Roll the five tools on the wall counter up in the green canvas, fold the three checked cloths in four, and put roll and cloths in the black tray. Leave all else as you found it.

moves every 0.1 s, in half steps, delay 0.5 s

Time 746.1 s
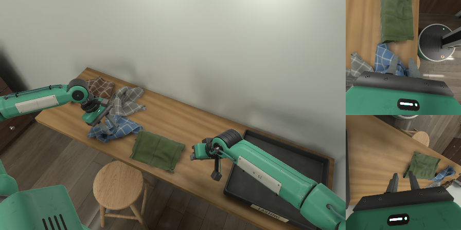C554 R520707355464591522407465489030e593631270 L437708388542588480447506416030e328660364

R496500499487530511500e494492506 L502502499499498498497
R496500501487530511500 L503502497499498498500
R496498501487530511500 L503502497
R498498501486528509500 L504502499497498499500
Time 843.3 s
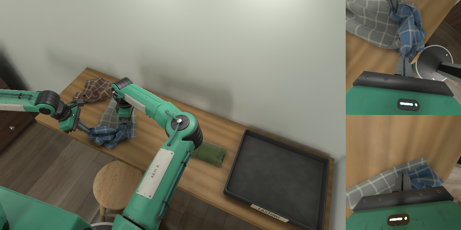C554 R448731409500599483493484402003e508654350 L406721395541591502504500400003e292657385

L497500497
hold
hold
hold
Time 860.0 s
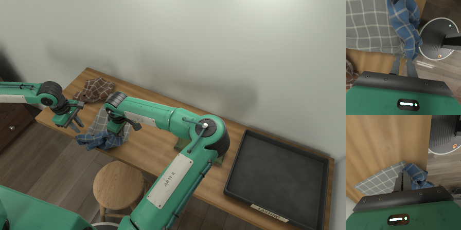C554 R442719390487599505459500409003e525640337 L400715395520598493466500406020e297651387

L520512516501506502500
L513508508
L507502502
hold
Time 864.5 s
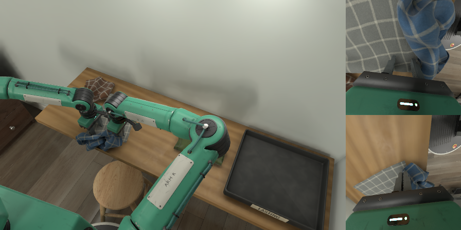C554 R442719390487599505459500409003e525640337 L412732403500600500456500410043e322653397

L499504498500500500495
hold
hold
L499504498502500499494
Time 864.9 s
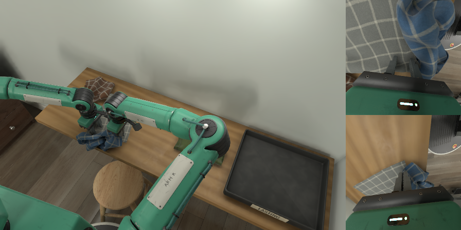C554 R442719389487599505459500409003e525640337 L412732403500600500456500410035e322653397

hold
hold
L500504500502500499493
hold
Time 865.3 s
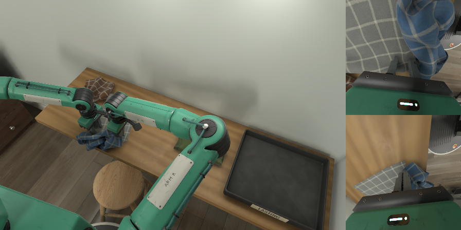C554 R442719390487599505459500409003e525640337 L412732403500600499456499410030e322653397

L500504500502500499494
hold
L500504500499500498494
L499504498499500498494
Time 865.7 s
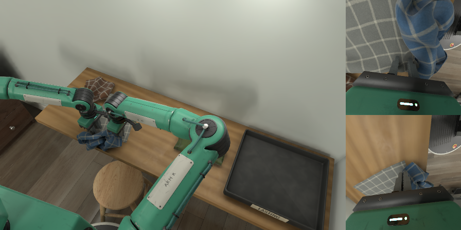C554 R442719389487599505459500409003e525640337 L412732403500600500456500410017e322653397

L499502498500500500495
hold
hold
hold
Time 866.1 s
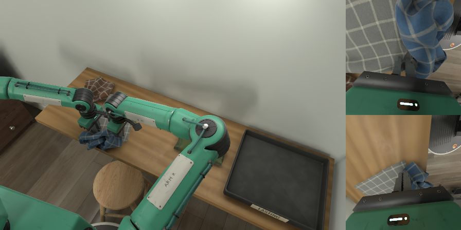C554 R442719389487599505459500409003e525640337 L412732403500600500456500410003e322653397

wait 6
R499500490502504499500
R496500478503510501500
R494500466501518502500e506488492
R492500458501522502500
R490500455501524502500
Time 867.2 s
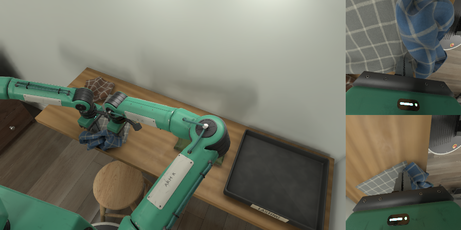C554 R442719390487599505459500409003e525640337 L412732403500600500456500410002e322654397

R490500453501526502500
R492500452501526502500
R492500452501526502500
R492500452501526502500
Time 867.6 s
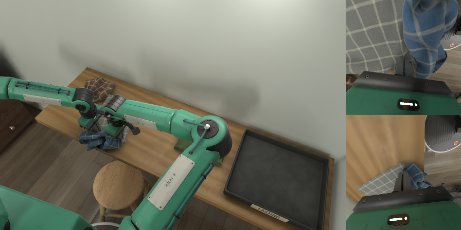C554 R442719386487599507453500412003e526639336 L412732403500600500456500410002e322654397

R490500455500524500500
R492502458500522500500e496488499
R494502464503520501500e495484498
R494500470501516502500e497492499
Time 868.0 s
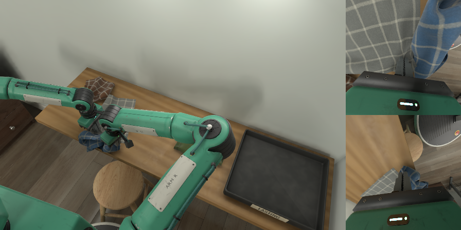C554 R440720376488599510437500422003e527636334 L412732403500600500456500410002e322654397

R496498478500510500500
R499498490500506500500
hold
R499500498
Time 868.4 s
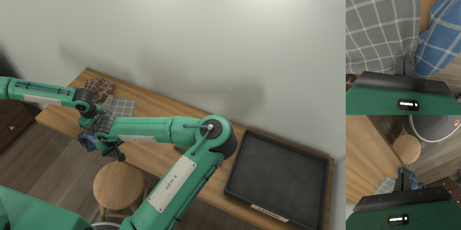C554 R438720366489599513423500436003e527632332 L412732403500600500456500410002e322653397

hold
hold
hold
R501498496
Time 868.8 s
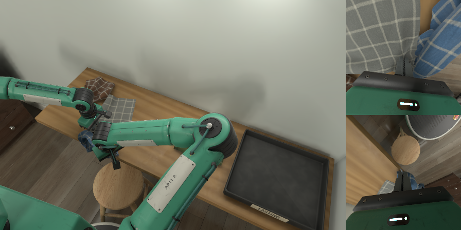C554 R438720363490599514419500441003e527631332 L412732403500600500456500410002e322653397

R504498492
R505498490
R507498489
R507498489
R507500489
R505500490
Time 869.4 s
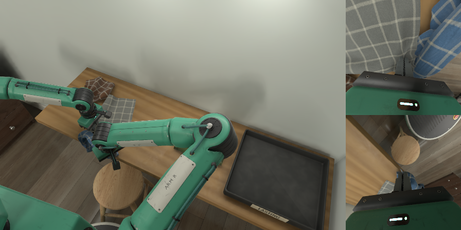C554 R438720362490599514419500441003e527632332 L412732403500600500456500410002e322653397

R504500492
R502498495
hold
hold
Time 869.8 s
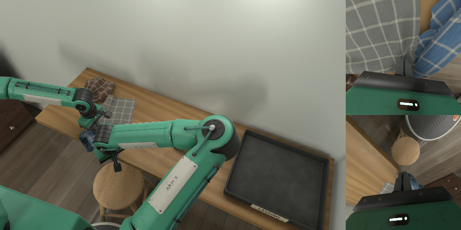C554 R439720360490598514419500441003e528631331 L412732403500600500456500410002e322653397

hold
hold
hold
R497500499
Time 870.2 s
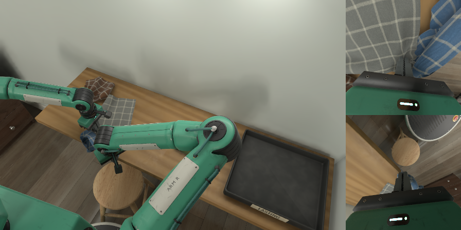C554 R440720359490598514419500441003e529631330 L412732403500600500456500410002e322653397

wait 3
R501498497
R502498495
R504498492
R504500492
R504500492
R504498492
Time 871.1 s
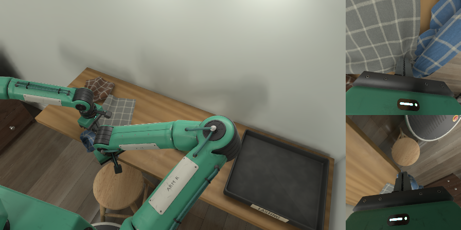C554 R439720359490599514419500441003e529632330 L412732403500600500456500410002e322653397

hold
hold
hold
hold
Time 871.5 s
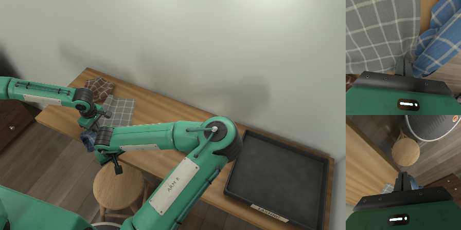C554 R440720358490598514419500441003e529632330 L412732403500600500456500410002e322653397

hold
R501500496
R502500493
R504498492
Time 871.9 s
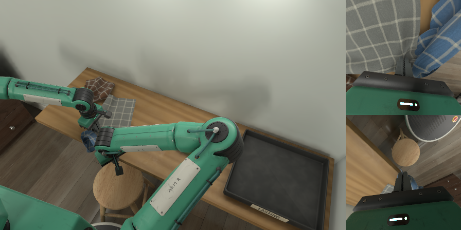C554 R441720358490598514419500441003e530631329 L412732403500600499456500410002e322653397

R504498494
R504498494
R504498492
hold
hold
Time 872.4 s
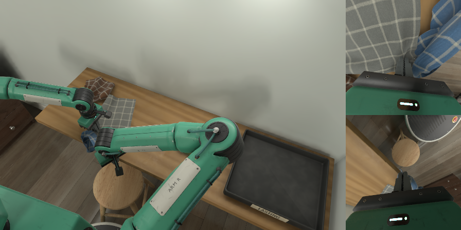C554 R441721357490598514419500441003e530632329 L412732403500600499456499410002e322653397

hold
R502498495
R504498492
R506500492
